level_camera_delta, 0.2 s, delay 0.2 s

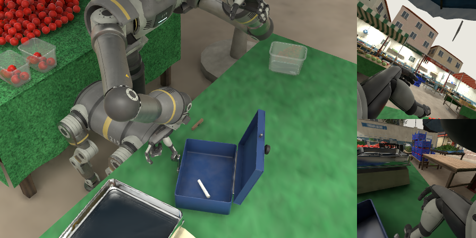R -51 1045 891, 16 82 -55, -96 0 -28, 41, tips 13 3 97, 12 76 98, 5 37 62, -8 34 55, -18 32 50. L 180 552 974, -27 14 -95, -89 34 31, 60, tips 13 -3 105, 18 -76 106, 3 -76 105, -10 -77 102, -23 -78 91. Camera 1129, 0 69 72, 100 0 0

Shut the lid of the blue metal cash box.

R502481510500500500499t500500500i500500500m500500499r500500500l500500500 L511528505504498502499t500500500i500500500m500500500r500500500l500500500
